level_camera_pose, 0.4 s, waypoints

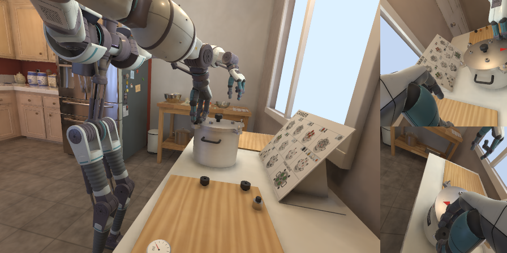R 38 146 758, -12 98 -14, 54 19 82, 23, tips 20 36 153, 33 80 154, 9 79 154. L 275 63 1115, -1 100 0, -45 0 89, 37, tips 21 -19 154, 21 -97 155, 9 -55 93. Base. Camera 1213, 2 24 97, 100 -8 0
R509536439488598486554519582023t500500500i500500500m500500500 L569516529499600500455500589037t500500500i500500500m500500500 B500500500

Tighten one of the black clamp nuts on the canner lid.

R509537440483598493591519537008t505533488i498486496m499485494 L569516529499600500455500589036
